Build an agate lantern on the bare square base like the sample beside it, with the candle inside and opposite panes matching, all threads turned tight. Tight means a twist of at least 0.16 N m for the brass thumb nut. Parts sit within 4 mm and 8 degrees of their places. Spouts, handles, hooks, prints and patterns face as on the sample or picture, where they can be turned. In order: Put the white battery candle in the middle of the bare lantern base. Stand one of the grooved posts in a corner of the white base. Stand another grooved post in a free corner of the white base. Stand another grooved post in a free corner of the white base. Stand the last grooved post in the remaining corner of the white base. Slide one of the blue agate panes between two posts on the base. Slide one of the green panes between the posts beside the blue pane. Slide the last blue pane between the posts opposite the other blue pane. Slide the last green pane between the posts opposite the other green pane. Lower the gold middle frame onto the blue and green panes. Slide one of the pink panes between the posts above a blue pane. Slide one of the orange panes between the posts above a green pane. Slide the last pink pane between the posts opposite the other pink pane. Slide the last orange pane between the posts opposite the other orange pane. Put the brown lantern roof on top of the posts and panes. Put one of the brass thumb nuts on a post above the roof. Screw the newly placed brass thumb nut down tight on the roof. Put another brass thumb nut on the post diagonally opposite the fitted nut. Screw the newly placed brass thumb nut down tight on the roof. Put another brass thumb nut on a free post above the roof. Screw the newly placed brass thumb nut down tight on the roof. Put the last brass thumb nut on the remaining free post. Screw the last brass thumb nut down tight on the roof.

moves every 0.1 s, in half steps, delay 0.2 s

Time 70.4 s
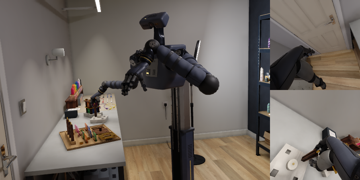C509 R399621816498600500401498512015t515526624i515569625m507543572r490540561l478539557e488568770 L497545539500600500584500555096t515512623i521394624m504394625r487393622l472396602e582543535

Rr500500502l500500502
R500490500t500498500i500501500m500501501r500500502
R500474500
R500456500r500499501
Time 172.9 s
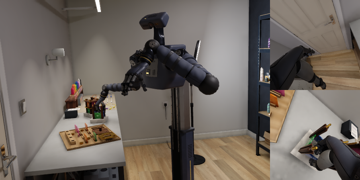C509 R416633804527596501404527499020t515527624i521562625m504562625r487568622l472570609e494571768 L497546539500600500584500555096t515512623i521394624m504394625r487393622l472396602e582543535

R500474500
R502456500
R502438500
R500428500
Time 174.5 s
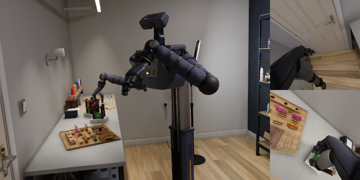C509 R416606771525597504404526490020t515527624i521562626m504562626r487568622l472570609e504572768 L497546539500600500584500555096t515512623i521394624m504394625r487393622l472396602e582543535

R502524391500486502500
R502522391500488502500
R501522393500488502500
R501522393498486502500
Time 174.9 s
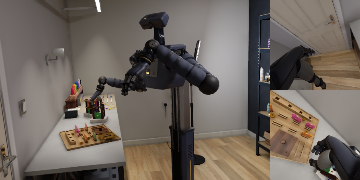C509 R417611747523597507405524480020t515527624i521562626m504562626r487568622l472570609e504576764 L497546539500600500584500555096t515512623i521394624m504394625r487393622l472396602e582542535

R501522393498486502500
R501522393500488502500
R501522393500488502500
R501522393500486502500
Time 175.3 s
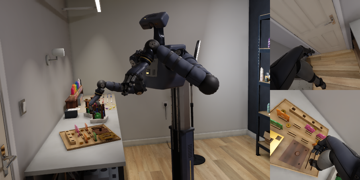C509 R417616723521597509407523471020t515527624i521562626m504562626r487568622l472570609e499581758 L497545540500600500584500555096t515512623i521394624m504394625r487393622l472396602e582542535

R501522393500486502500
R501522393500488502500
R503524394500490502500
R502524402498492502500
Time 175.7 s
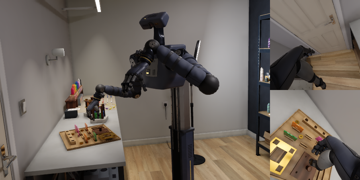C509 R417621700519597512410522462020t515527624i521562626m504562626r487568622l472570609e491587749 L497546539500600500584500555096t515512623i521394624m504394625r487393622l472396602e582542535

R500526417498496502500
R502528438
R501528462
R500522482
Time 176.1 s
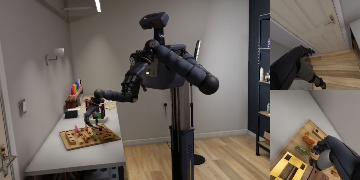C509 R418627679517598513412521458020t515527624i521562626m504562626r487568622l472570609e487592737 L497546539500600500584500555096t515512623i521394624m504394625r487393622l472396602e582542535

hold
hold
R500500502
hold
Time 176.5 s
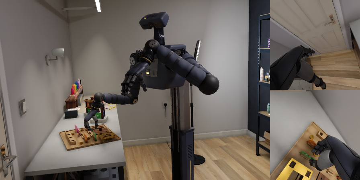C509 R418631676517598512412521458020t515527624i521562626m504562626r487568622l472570609e487592735 L497546539500600500584500555096t515512623i521394624m504394625r487393622l472396602e582542535

hold
R502514502500498500500
R502526502
R502532502
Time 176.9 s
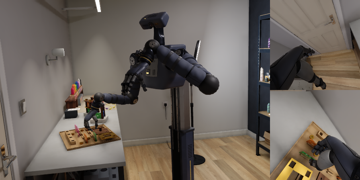C509 R418632676517598512412521457020t515527624i521562626m504562626r487568622l472570609e488592736 L497546539500600500584500555096t515512623i521394624m504394625r487393622l472396602e582542535

R500532500
R500526500
R502520500
R502512500
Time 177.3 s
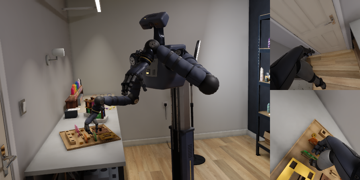C509 R418638676517598512412521457020t515527624i521562626m504562626r487568622l472570609e489593735 L497546539500600500584500555096t515512623i521394624m504394625r487393622l472396602e582542535

R500504500
hold
hold
Rt499504500i501498500m500497500
Rt499504501i501495499m500495498
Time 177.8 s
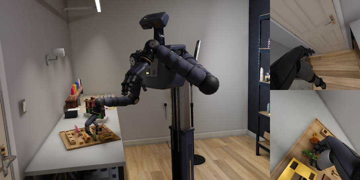C509 R418640676517598512412521457020t515527624i521562626m504562626r487568622l472570609e490593735 L497546539500600500584500555096t515512623i521394624m504394625r487393622l472396602e582542535

Rm500495498
Rt500505500i500495498m500495498
Rt500506499i499495498m500495497
Ri499495498m500495498
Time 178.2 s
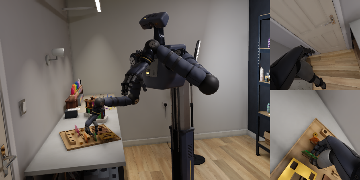C509 R418640676517598512412521457010t515531625i522557625m504557624r487568622l472570609e490593735 L497546539500600500584500555096t515512623i521394624m504394625r487393622l472396602e582542535

Ri499496499m501496498
Rt500503500i500496499m501496499
Rt501505499i500496498m501496498
Rt501507499i500495498m500496498
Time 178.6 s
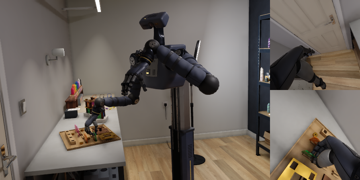C509 R418640676517598512412521457003t515535625i521553623m505552622r487568622l472570609e490593735 L497546539500600500584500555096t515512623i521394624m504394625r487393622l472396602e582542535

Rt502509498i500495498m500495498
Rt502509498m500495497
R500498500t501508498
R500492500t500508498i499495498
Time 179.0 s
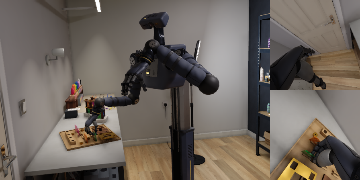C509 R418640676517598512412521457001t515535625i521552623m505550621r487568622l472570609e490593735 L497546539500600500584500555096t515512623i521394624m504394625r487393622l472396602e582542535

R500484500
R500474500
R500462502
R500450518
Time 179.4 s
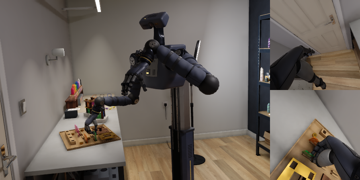C509 R418637676517598512412521457001t515535625i521551623m505550621r487568622l472570609e489593736 L497546539500600500584500555096t515512623i521394624m504394625r487393622l472396602e582542535

R497442538500504500500
R496446566500514498500
R495454588500522498500e518488536
R494464592500530500500
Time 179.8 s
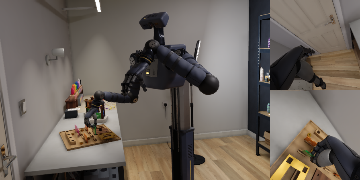C509 R417625684518598511410521461001t515535625i521551623m505550621r487568622l472570609e488590741 L497546539500600500584500555096t515512623i521394624m504394625r487393622l472396602e582542535

R495472588500534500500
R494478582502536498500
R495480574502536498500
R495480572500536498500
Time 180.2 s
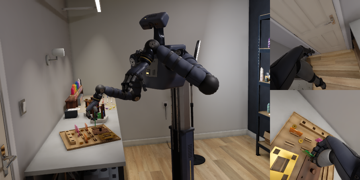C509 R416618704520598506404521484001t515535625i521551623m505550621r487568622l472570609e494588747 L497545540500600500584500555096t515512623i521394624m504394625r487393622l472396602e582543535

R495480572500536498500
R497480574502536500500
R497480574502536500500
R495480572500536498500
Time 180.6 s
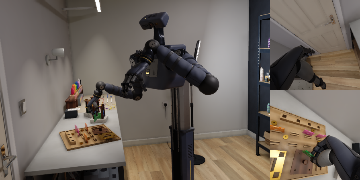C509 R415614719522598500403522511001t515535625i521551623m505550621r487568622l472570609e497588749 L497546539500600500584500555096t515512623i521394624m504394625r487393622l472396602e582543535

R495482572500536498500
R495480572500536500500
R497480572500536500500
R497480572500536500500
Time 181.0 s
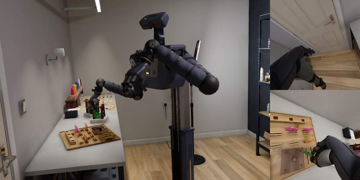C509 R414610735522597494410523538001t515535625i521551623m505550621r487568622l472570609e497587749 L497546539500600500584500555096t515512623i521394624m504394625r487393622l472396602e582543535

R495480572502536500500
R495480572502536498500
R495480572500536498500
R497480572500536500500
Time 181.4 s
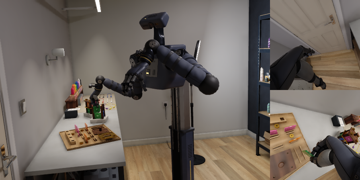C509 R413605751520597488424523561001t515535625i521551623m505550621r487568622l472570609e495586750 L497546540500600500584500555096t515512623i521394624m504394625r487393622l472396602e582543535

R497480574500536500500
R497478572500536500500
R497478572500536500500e478482517
R497480572500536500500
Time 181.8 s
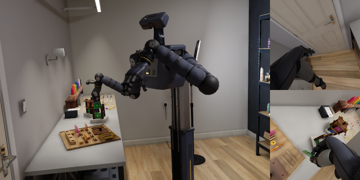C509 R412601767516597482444524579001t515535625i521551623m505550621r487568622l472570609e490584752 L497546539500600500584500555096t515512623i521394624m504394625r487393622l472396602e582543535

R497480572500536500500
R497480572502536500500
R497480572502536498500
R497478574500536500500
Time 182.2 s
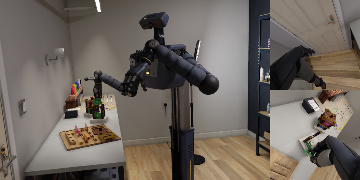C509 R411596783510597478468524592001t515535625i521551623m505550621r487568622l472570609e485580756 L497546540500600500584500555096t515512623i521394624m504394625r487393622l472396602e582543535

R496478580500534500500
R497480590500532500500
R496484594500528500500
R495500584502520500500
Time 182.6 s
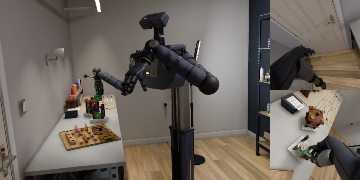C509 R410592801504597476493525597001t515535625i521551623m505550621r487568622l472570609e477574760 L497546539500600500584500555096t515512623i521394624m504394625r487393622l472396602e582543535

R495516568502512500500
R499526540502506500500e498488512
R500526516
R499518504
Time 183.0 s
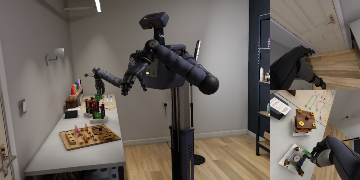C509 R409594815502597475504525597001t515535625i521551623m505550621r487568622l472570609e473568764 L497545540500600500584500555096t515512623i521394624m504394625r487393622l472396602e582543535

R500506500
hold
hold
R498504500499500504500
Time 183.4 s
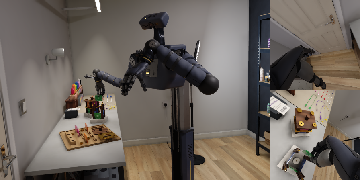C509 R409597816502597476503524597001t515535625i521551623m505550621r487568622l472570609e474568764 L497546539500600500584500555096t515512623i521394624m504394625r487393622l472396602e582543535

R494510497497498508500
R494520497
R498526498
R500524500500500502500
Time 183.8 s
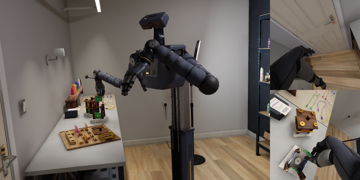C509 R408599816499597474502526597001t515535625i521551623m505550621r487568622l472570609e474569763 L497546540500600500584500555096t515512623i521394624m504394625r487393622l472396602e582543535

R500518500
R500514500
R500512500
R500512500
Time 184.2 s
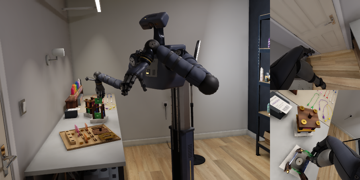C509 R408604816498597474502526597001t515535625i521551623m505550621r487568622l472570609e475571762 L497546540500600500584500555096t515512623i521394624m504394625r487393622l472396602e582543535

R500512500
R500518500
R502526500
R502538500
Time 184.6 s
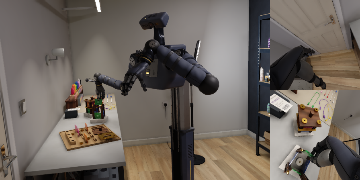C509 R408607816498597474502526597001t515535625i521551623m505550621r487568622l472570609e475572761 L497546539500600500584500555096t515512623i521394624m504394625r487393622l472396602e582543535

R502548500
R502558500
R502562502
R504562502
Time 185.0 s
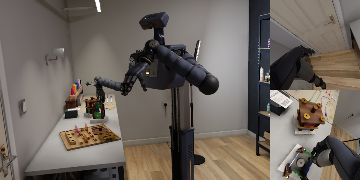C509 R408617816498597474502526597001t515535625i521551623m505550621r487568622l472570609e476574759 L497546539500600500584500555096t515512623i521394624m504394625r487393622l472396602e582543535

R504556501500500500500
R502544500
R502534500
R502522500
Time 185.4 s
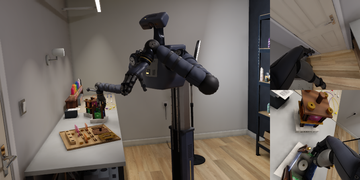C509 R409630816498597474501526597000t515535625i521551623m505550620r487568622l472570609e475576757 L497546540500600500584500555096t515512623i521394624m504394625r487393622l472396602e582543535

R502512500
R502506500
hold
hold
